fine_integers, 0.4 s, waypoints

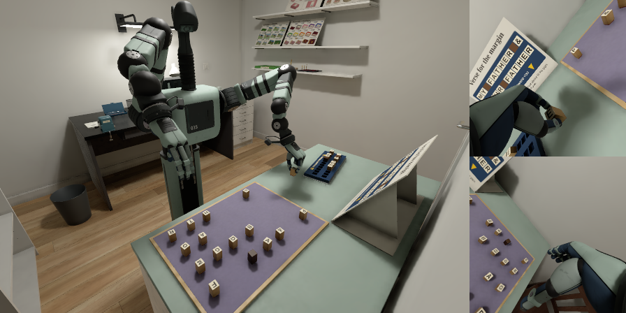R 482 -292 303, 0 0 -100, 100 0 0, 81, tips 13 -10 103, 18 89 104, 3 90 105, -11 90 102. L 486 220 92, 0 1 -100, -100 -8 0, 8, tips 13 -24 104, 13 -52 105, 6 -38 52, -8 -36 47. Base. Camera 924 -499 561, -67 59 -45, 66 75 -1
48242,-29162,30272,-22193,-22198,9,8060,1253,-1035,10329,1775,8898,10428,331,8962,10528,-1055,8989,10218,48575,22010,9168,-23021,21321,62,823,1267,-2395,10420,1286,-5176,10534,556,-3780,5248,-840,-3600,4678,0,0,0

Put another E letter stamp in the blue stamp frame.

48240,-29168,30277,-22204,-22202,1,8060,1251,-1032,10330,1776,8897,10428,329,8961,10529,-1056,8988,10219,49658,34126,9001,-23734,20595,40,0,1418,-3954,9966,1488,-3781,10033,554,-3783,5239,-836,-3523,4743,5,4,-1
